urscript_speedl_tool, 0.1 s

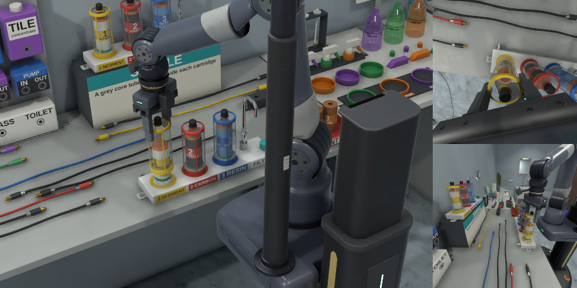R -158 966 1430, 0 100 0, 56 -1 83, 56. Base. Camera 1949, -1 58 82, 100 2 0

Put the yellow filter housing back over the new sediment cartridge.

speedl(in_tool([-0.001, 0.001, 0.085, 0.00, 0.00, 0.00]), a=5)
rq_move(147)
set_base([0.000, 0.000, 0.00])
